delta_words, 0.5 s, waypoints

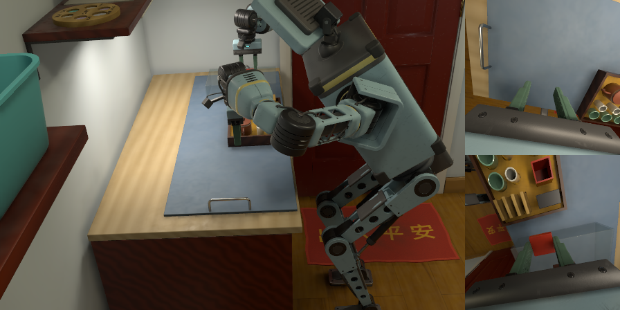R 11 767 1934, 0 100 1, -100 0 6, 41. L -39 775 1393, 0 100 0, 2 0 100, 46. Base. Camera 931, -4 52 86, 100 7 0

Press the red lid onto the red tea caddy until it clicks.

R left 37 down 18 near 125 tipnear 1 ccw 2 close 10 L right 0 tipaway 0 B500500500
